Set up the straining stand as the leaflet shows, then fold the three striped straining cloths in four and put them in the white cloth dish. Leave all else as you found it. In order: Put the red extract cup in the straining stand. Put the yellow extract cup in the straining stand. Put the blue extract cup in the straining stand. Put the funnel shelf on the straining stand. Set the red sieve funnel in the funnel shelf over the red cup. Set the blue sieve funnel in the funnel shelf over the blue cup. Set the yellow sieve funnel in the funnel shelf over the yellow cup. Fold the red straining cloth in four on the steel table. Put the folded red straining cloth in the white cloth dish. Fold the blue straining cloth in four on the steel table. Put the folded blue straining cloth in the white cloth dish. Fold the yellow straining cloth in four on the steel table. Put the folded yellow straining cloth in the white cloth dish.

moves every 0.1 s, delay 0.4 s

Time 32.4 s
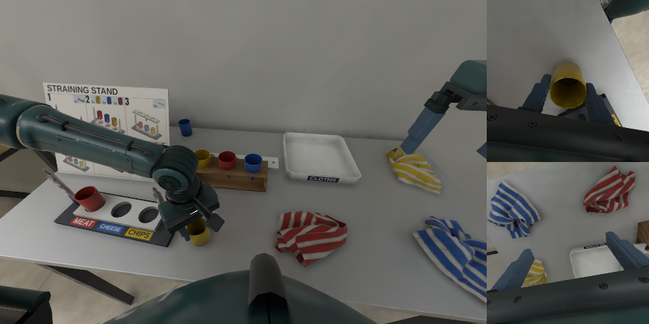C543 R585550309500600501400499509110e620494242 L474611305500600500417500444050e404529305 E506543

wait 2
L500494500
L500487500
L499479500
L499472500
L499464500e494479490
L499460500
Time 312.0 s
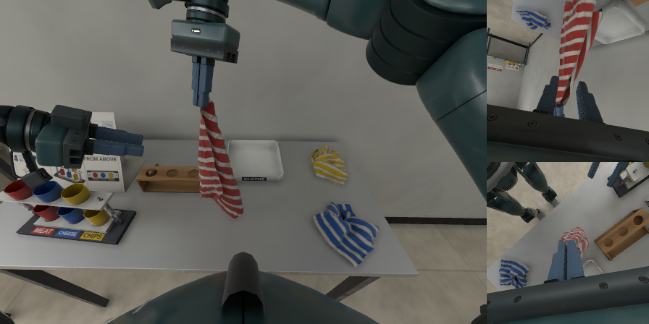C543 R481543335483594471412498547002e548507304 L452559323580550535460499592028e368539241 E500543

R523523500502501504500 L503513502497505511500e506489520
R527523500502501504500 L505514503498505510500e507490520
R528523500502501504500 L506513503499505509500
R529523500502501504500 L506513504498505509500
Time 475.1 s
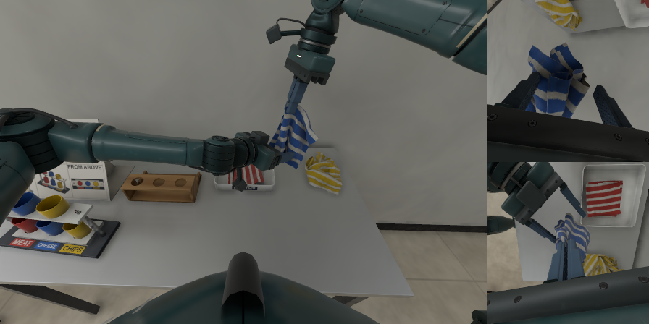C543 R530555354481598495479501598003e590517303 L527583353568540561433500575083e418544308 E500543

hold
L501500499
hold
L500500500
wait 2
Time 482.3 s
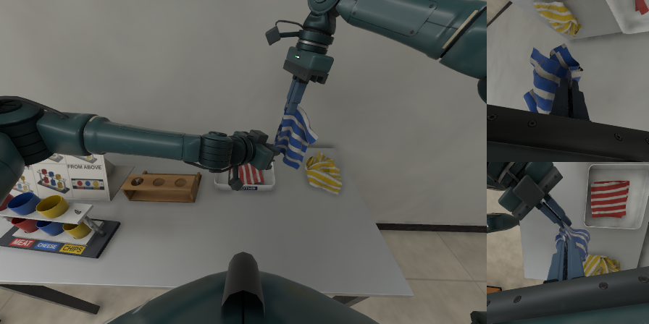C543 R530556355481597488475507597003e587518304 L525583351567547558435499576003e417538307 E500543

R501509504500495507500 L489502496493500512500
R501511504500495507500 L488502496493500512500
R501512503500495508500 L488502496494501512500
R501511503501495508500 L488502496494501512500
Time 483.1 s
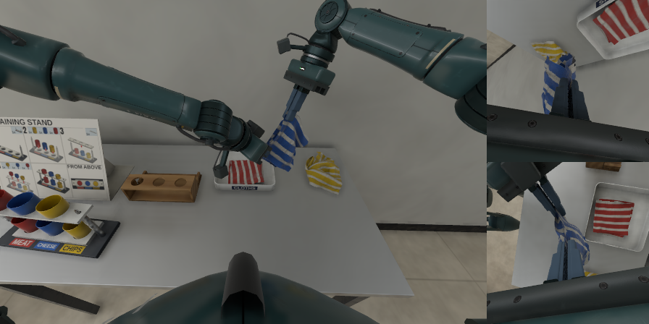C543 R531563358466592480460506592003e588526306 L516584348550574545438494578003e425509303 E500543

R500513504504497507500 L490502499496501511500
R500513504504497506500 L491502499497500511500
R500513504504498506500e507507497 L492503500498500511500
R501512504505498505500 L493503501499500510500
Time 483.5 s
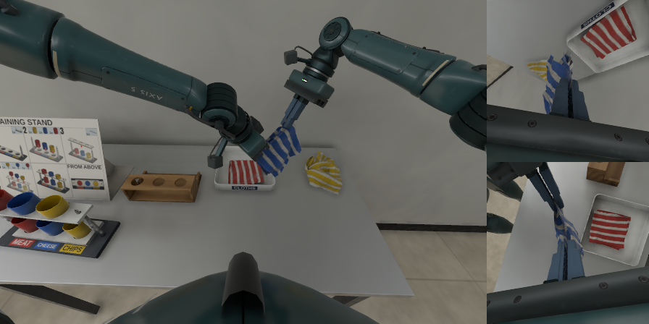C543 R530569359457588479452498588003e591532306 L512585347536585539440489579003e430504301 E500543

R501510504505498504500 L493502501499500508500e511496499
R501510504504499504500 L493502500499500508500e510496499
R501509504504499503500 L494502500500500507500
R501508504504499503500 L495503500500500506500
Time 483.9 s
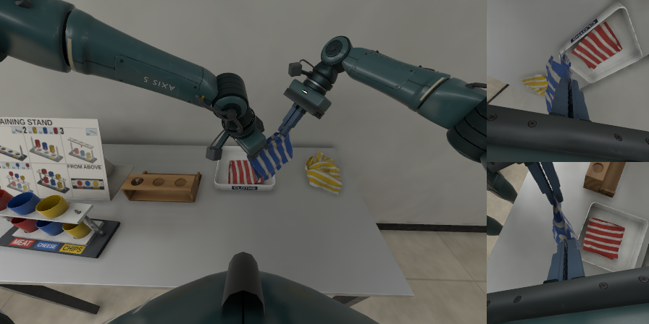C543 R529575360448583480449488585003e593537305 L508585347522591535443483580003e434503302 E500543

R502507504503499502500 L495502501500499505500
R502506503503500501500 L496502500500499505500
R502504503
R503503503502500500500 L497501500500500502500
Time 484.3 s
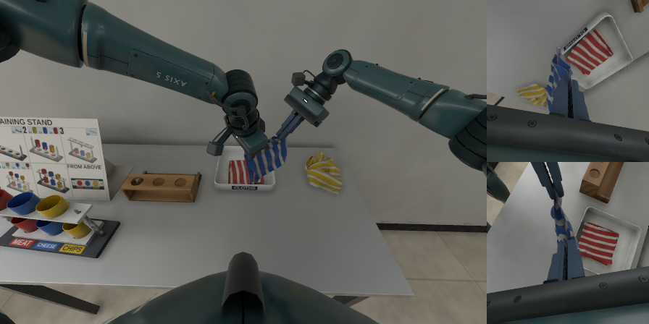C543 R528579361443580483447479582003e595540304 L506586348512593534446478581003e438502302 E500543

hold
hold
hold
R503501503501502499500 L497501501500500501500
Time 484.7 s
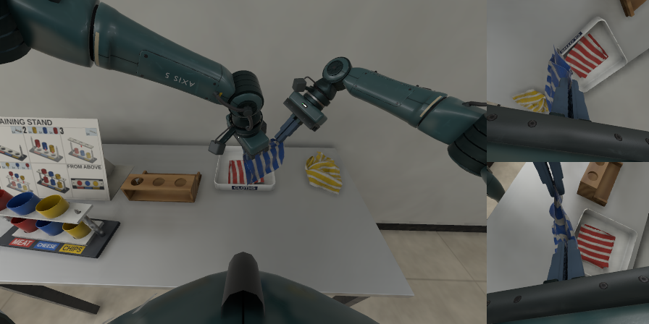C543 R528582362440579485447475581003e596543304 L505586348506594534447474581003e441501302 E500543

R501502504502503499500 L497501503501501501500
R500502506503503499500 L496502506502502501500
R499502507504503500500 L496502509503502501500
R497503508505504500500 L494503512505503502500e496506503
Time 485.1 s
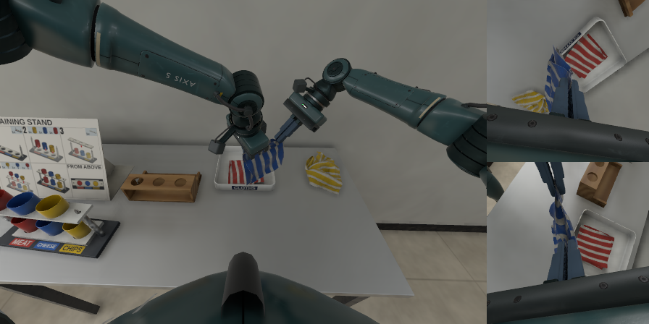C543 R527582362439578485446474580003e596543304 L505587348505594534447474581003e441502302 E500543

R497504510506506501500 L493504514506504502500e492509505
R496504511507507502500 L492504516507505502500e492508504
R495504512508507502500 L491504518509506502500
R495505513510507502500 L491505520510506502500
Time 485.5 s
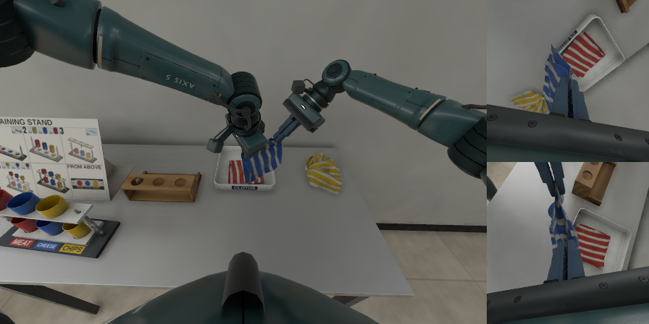C543 R527583364438578490449470581003e597544303 L504587351505593536450471582003e441502302 E500543

R495505514511508503500 L490505521511506502500
R495506514511508504500 L490505522512507502500
R494506514511508504500 L491505522512507502500
R494506516511508504500 L491505523511506503500
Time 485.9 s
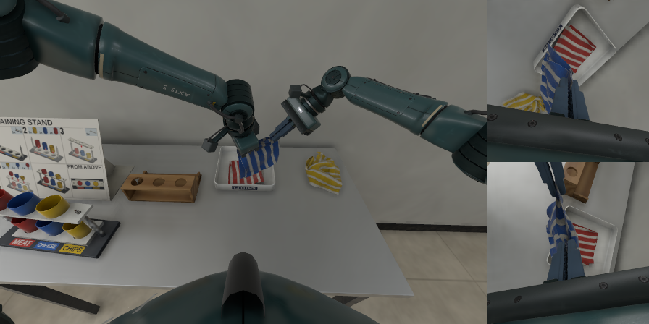C543 R524585368436577503458461582003e599545302 L501589358505589545458461582003e438505304 E500543

R495508517511508504500 L492505524511506503500
R496509519511508505500 L493506525511506503500
R496510519510507505500 L493507526511505503500
R497511520509506504500 L494507526510504503500
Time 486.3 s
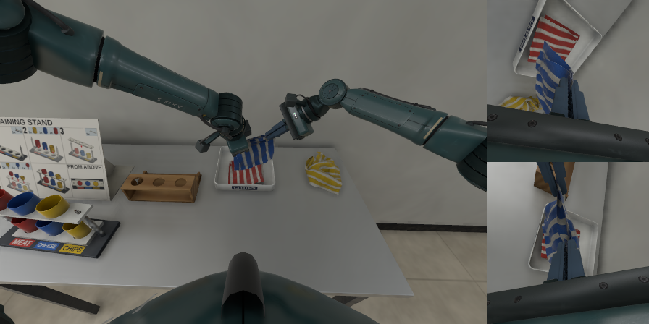C543 R521587374433570523469446578003e602548300 L497592368507581559468446578003e437507305 E500543

R497512521509506504500 L494508526508504503500
R498512520508506504500e492510503 L496507524507504503500
R498511519506505503500 L496507522507503502500
R499510518505504502500 L497507520506503502500
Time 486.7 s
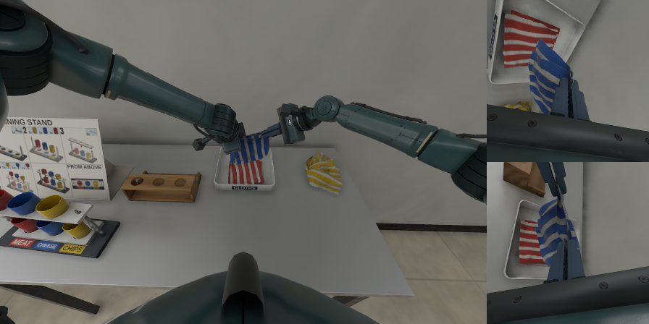C543 R519591382431561540482432571003e602553300 L493594378508571570477433571003e437511307 E500543

R499510516505504502500 L497507518505503502500
R499509515505504502500 L497506516505502502500
R500508514504503502500 L498506514504501501500
R500507512503502501500 L498506513503501501500
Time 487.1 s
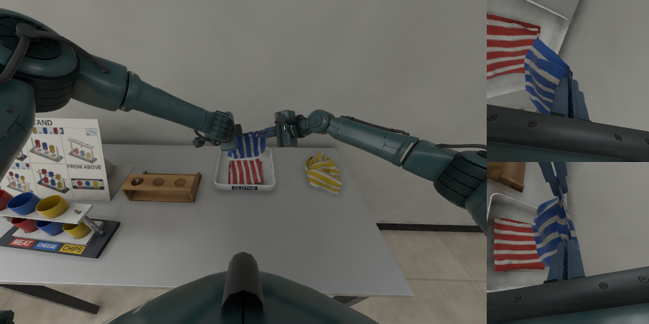C543 R517596390431551552491424564003e598559301 L491597389509564577484425564003e439518309 E500543

R501507510502502501500 L498505511503501501500
R501505509502503501500 L498504509502501501500
R501505508502502501500 L499503508502501501500
R501503506 L499502506
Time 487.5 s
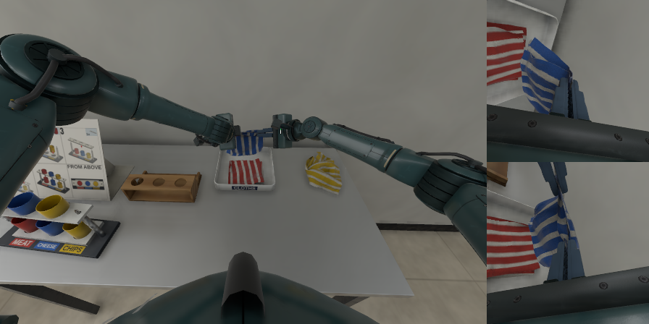C543 R516600397432545558496419559003e593564302 L491600396510559580489421560003e441524311 E500543

R501503504501501500500 L499502504501500500500
hold
R501501501500501500500
R501500501
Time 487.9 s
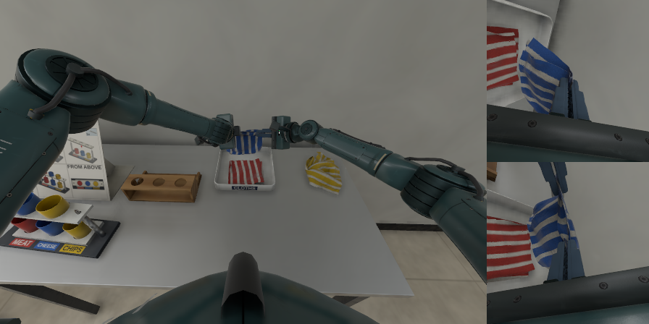C543 R516602400432542561499418557003e589568302 L490602401510557582492419557003e442527312 E500543

hold
hold
R501501502 L499501501501499499500
R501502503 L499502503501499498500
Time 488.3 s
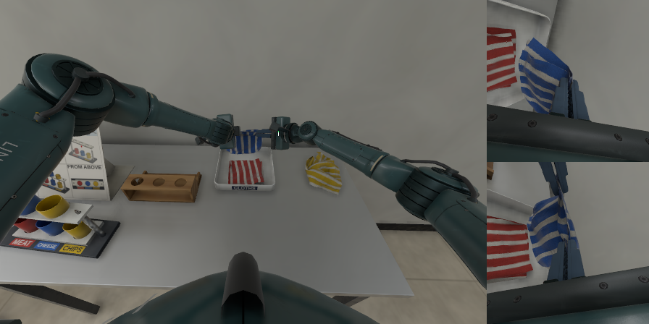C543 R516603401433541561500417556003e588569302 L490602402510556582492418557003e443528312 E500543

R501503505501501500500 L499503505501499497500
R502504507502501500500 L500505506501498496500
R502506508502501500500 L501506507502497494500
R502508508502500499500 L501507508502496493500
R502509509502500499500 L500509508501496493500
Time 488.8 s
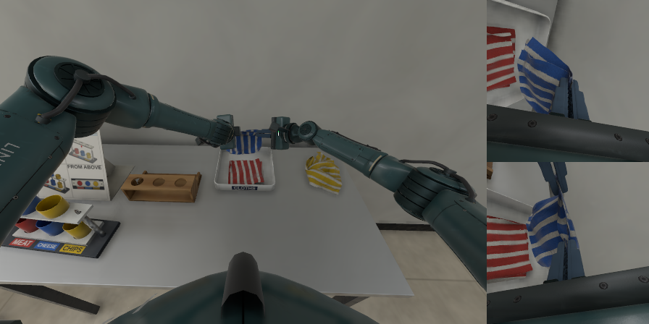C543 R516603402433541561500417556003e588569302 L490603402510555583491418556003e443529312 E500543

R502510508502501500500 L501510508501497493500
R503511507502501500500 L501510507502496493500
R502511506502501500500 L501511505502496493500
R502512504 L501512504501497494500
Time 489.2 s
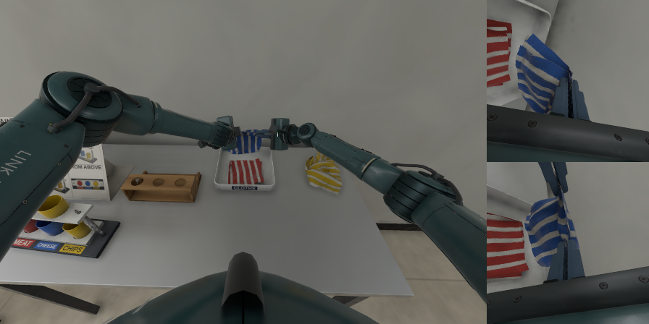C543 R516605405433540563500415553003e583572302 L491605405511553584482418554003e443534312 E500543

R502513503 L500513502500498495500
R501512500 L499512500500498496500
R501512497 L499512497
R501510494499500500500 L499510493499499499500e493509499
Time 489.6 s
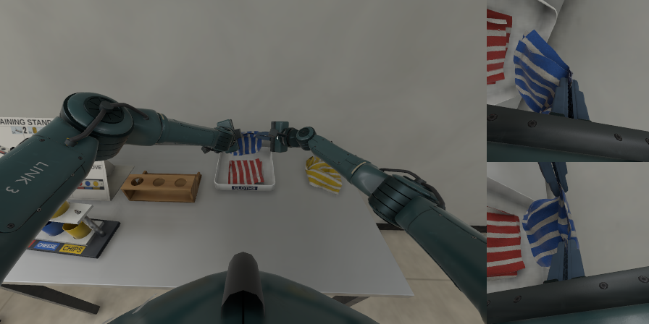C543 R517610408433538564500414551003e577576303 L492610408512550586472419552003e444542313 E500543

R501508491498500500500 L498509491498500500500e490506499
R500507489498500500500 L498507490498500500500
R501507489498501499500 L499507488498500500500
R501506489497501499500 L498506489498500501500
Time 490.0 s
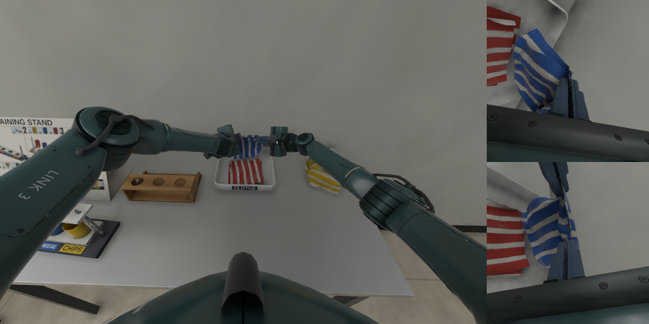C543 R517616408433537564500414551003e574578302 L492615408512550586467421551003e445547313 E500543

R501505489 L498506490498501502500
R501504490498501499500 L498504491498502503500
R501504491498502499500e514494499 L499503491499502503500
R501503493498502499500 L499502493499502503500
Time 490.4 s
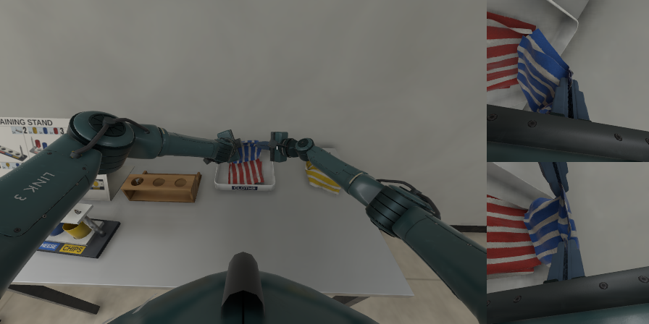C543 R517619404433539563500415553003e578580300 L492619403512553584467422554003e442548312 E500543

R501502494 L499502494499502503500
R501501495499501500500 L499501496
R501501496499501500500 L499501497500500501500
hold
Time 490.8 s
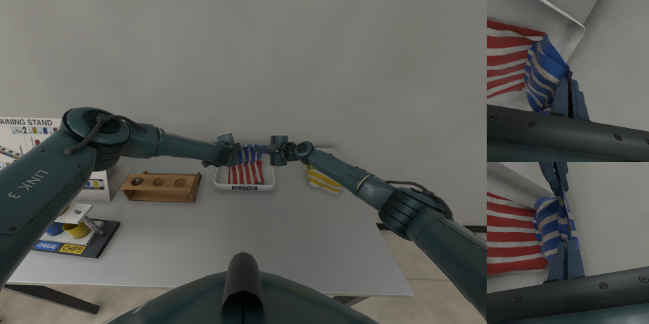C543 R517621399435542563500417556003e584579298 L492621399512556582472422557003e440546312 E500543

hold
hold
R501501499499500499500 L499500498500501501500
R501502497498500499500 L499501497499502502500
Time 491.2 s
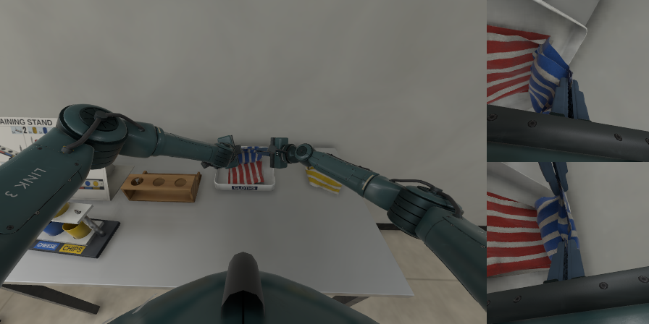C543 R517621397435543563500418557003e587578298 L492621397512557581476422558003e440545313 E500543

R501503495497501500500 L499503495498502503500
R501504493496501500500 L499504493497503504500
R501506491496500500500 L499505491497504505500
R501507489495500500500 L500507489496504505500
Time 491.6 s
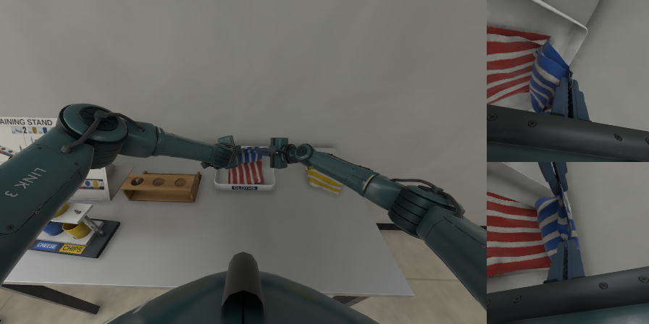C543 R517621397436544562500418558003e587577298 L492621397512557581477422559003e440545312 E500543

R501508489494500500500 L500508489495504504500
R501508489494500500500 L500508489495503504500
R501509488495500500500 L499508489496503503500
R501509488495501500500 L499508489496502502500
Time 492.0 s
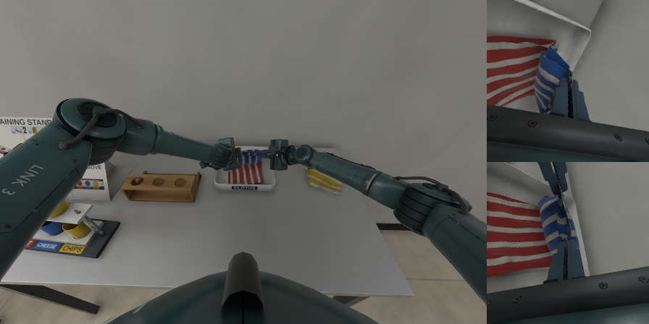C543 R517623394436547560500421562003e589576298 L492623394512561578485423562003e440543313 E500543

R501509489495501500500 L499509489495502502500
R501510490495500499500 L500509489495502502500
R501511490495500499500 L500510490496501502500
R501510490495500500500 L499510491496501502500
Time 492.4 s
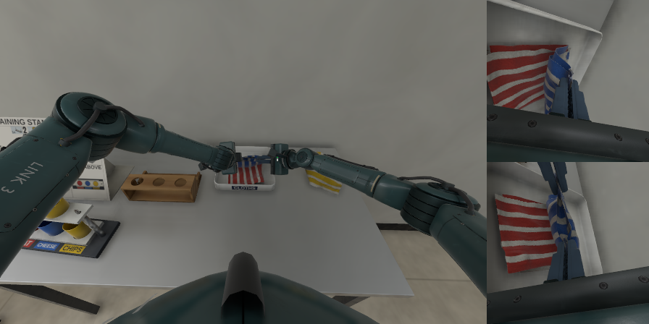C543 R517627389435552556500426568003e591575298 L492627389512567573492427568003e441541313 E500543

R501510490495500500500 L499510491496502501500
R501510491496500500500 L500509491497502501500
R501510493497500500500 L500509492497501501500
R501509494497501500500 L500508494497501501500
